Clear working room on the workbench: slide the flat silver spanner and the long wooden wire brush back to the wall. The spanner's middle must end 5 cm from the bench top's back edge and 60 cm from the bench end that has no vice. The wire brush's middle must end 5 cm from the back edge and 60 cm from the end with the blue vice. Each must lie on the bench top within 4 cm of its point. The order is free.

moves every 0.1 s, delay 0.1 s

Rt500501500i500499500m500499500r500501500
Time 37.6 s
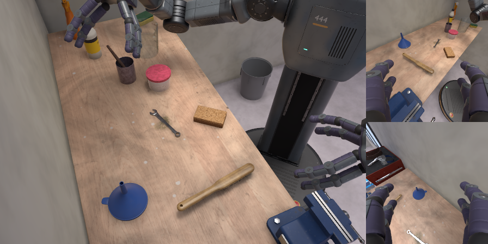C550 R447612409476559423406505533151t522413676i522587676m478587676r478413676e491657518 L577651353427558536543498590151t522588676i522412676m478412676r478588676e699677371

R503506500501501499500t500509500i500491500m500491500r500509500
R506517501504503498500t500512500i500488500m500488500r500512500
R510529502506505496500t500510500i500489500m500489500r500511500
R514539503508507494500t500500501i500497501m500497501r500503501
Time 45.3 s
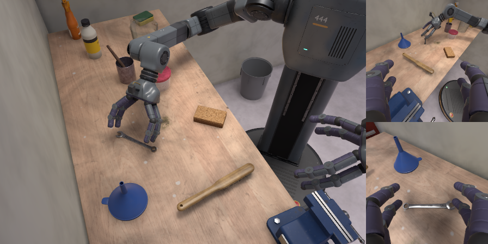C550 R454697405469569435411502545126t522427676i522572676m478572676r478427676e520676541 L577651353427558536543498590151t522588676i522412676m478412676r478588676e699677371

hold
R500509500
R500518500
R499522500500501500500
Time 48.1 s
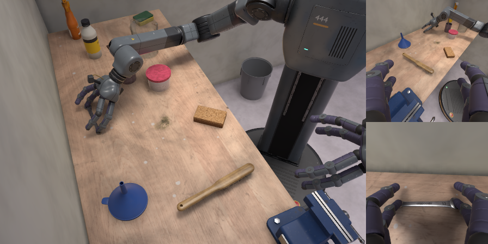C550 R405709435434566464454503589126t522427676i522572676m478575675r478426676e521682535 L578651353427558536543498590151t522588676i522412676m478412676r478588676e699677371

R469504524501512501500r500507501
R472504523501511501500
R477505519500509502500m500495501r500508501
R484505514500506501500
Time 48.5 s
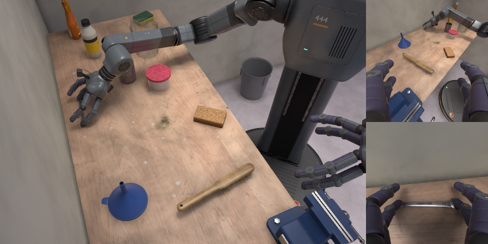C550 R392709445428565475469503595126t522427676i522572676m478575675r478427676e518682532 L578651353427558536543498590151t522588676i522412676m478412676r478588676e699677371

R491504508501503500500m500495502
Rm500494502
hold
hold
R500494501t500504500i500495500m500497501r500505501 L507497498
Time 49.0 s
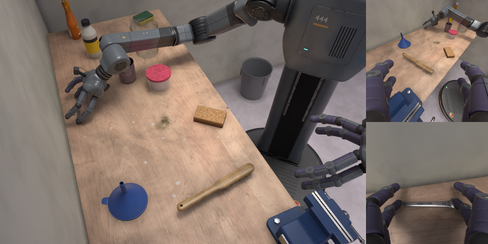C550 R389708447427564477473503596126t522427676i522572676m478575676r478427675e517682531 L578651353427558536543498590151t522588676i522412676m478412676r478588676e699677371

R502483499t500511500i500487500m500499500r500502501 L516494495
R513475489502500499500t500511500i500487500m500501500e496497499 L526491493
R527475479503499498500i500487500e495497498 L534488491
R536480473504498497500t500504500i500487501r500499500e494496498 L538488489
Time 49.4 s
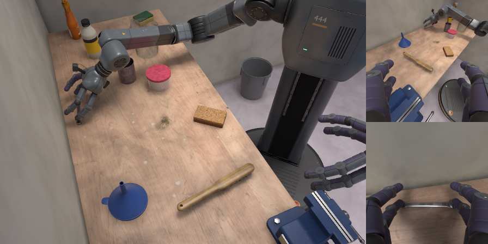C550 R391703446428565478473501596106t522437676i522562676m478573676r478429676e516681531 L584649351427558536543498590151t522588676i522412676m478412676r478588676e703676372

R540486471504498496500t500504500i500487501e492495497 L538488489
R539488470504498495500t500505500i500488500m500501500r500499500e490494495 L535488490
R539489469504498495500t500505500i500488500e487493493 L532489491
R539489468504497496500t500505500i500488500e485492492 L526491492
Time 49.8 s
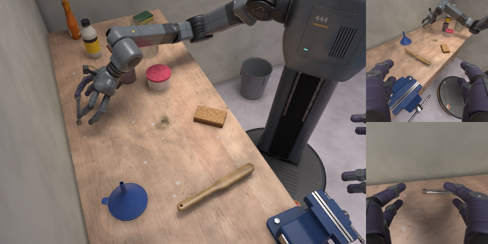C550 R409696433432570480470497595085t522442676i522547676m478574676r478428676e513679530 L601643347426557536542498591151t522588676i522412676m478412676r478588676e712673375

R540489468504497496500t500504500i500489500m500501500r500499500e483491489 L519494495
R540490468504497496500t500504500i500494500e482491487 L510497497
R539490468503497496500t500504500i500496500e476480489
R538490468503498496500t500504500m500501500r500499500e472471490
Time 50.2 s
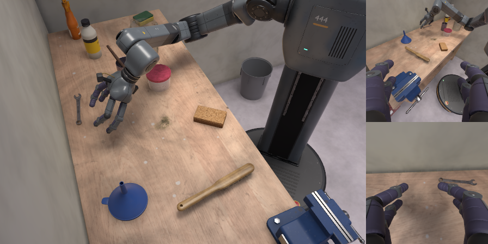C550 R427691420436575482466493594067t522448676i522534676m478575676r478427676e506676525 L610640344426557536543498590151t522588676i522412676m478412676r478588676e716671376

R538491468503498497500t500504500
R539492467503497497500t500510500e473472481
R539492468502497497500t500511500m500501500r500499500e469458481
R533493473502497498500t500511500e474461482
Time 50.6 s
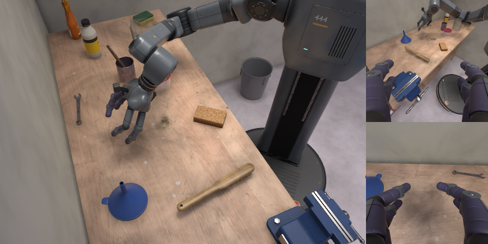C550 R445687405440578484462490592058t522455676i522532676m478576676r478427677e494663519 L610640344427558536543498590151t522588676i522412676m478412676r478588676e716671376

R527496479t500502499i500495498m500495500r500505500
R526497480501498498500t500502500i500500499m500499500r500501500
R530497476501497498500t500504500i500501500m500492500r500508500
R535496472501497499500m500489499r500510499
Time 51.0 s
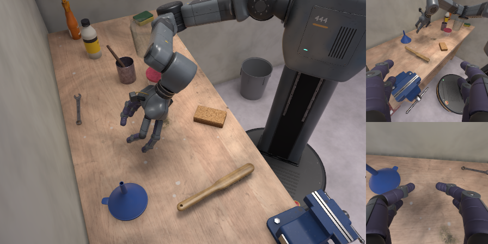C550 R459685396441580485460487591047t522463676i522530675m478574676r478429676e487655509 L610640344427558536543498590151t522588676i522412676m478412676r478588676e716671376

R540497471501497500500r500510499e504525459
R543497471501497501500m500489500r500511500e502515459
R544499472501498501500m500487500r500513500e497500461
R543500474501498502500m500487500r500512500e495492462
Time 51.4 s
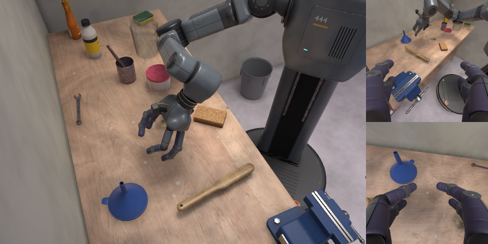C550 R476684383442580484456485589045t522468676i522532676m478562676r478440676e487664491 L610640344427558536543498590151t522588676i522412676m478412676r478588676e716671376

R545502476501497502500m500488500r500512500e496490463
R546504478501497502500m500488500r500512500e499490462
R544505481500497502500m500488500r500512500e500489465
R541505484500497502500m500488500r500512500e500485467
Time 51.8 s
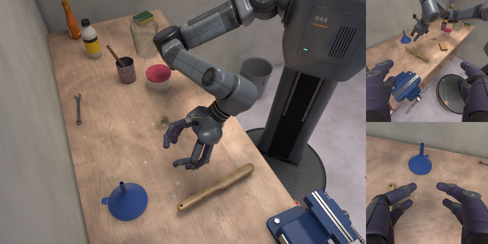C550 R496684372439578484454482587045t522468676i522532676m478546676r478456676e486660474 L610640344427558536543498590151t522588676i522412676m478412676r478588676e716671376

R540505486500498502500t500503499i500496499m500496499r500504499e499477466
R540507486500498502500t500513496i500482495m500485496r500516496e500471464
R542508487501497502500t500499500i500501500m500496500r500503500e504469461
R544508488501497503500t500495501m500498501e509470458
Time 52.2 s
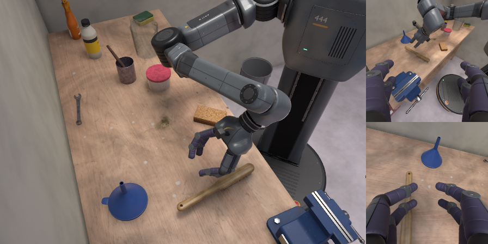C550 R514687366436575482452480585034t522473675i522526674m478534674r478468675e487650457 L609640344427558536543498590151t522588676i522412676m478412676r478588676e716671376

R542509489500498503500t500493502m500502502e513471458
R535508492500498502500e514478466
R525505495500499502500e512484475
R513503498
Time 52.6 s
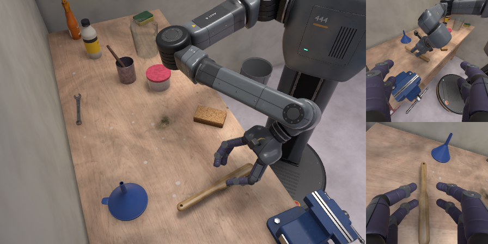C550 R532690361433571480450477583044t522468676i522531676m478532676r478468676e492638440 L610640344427558536543498590151t522588676i522412676m478412676r478588676e716671376

R504501500
hold
hold
R497508500e499496501
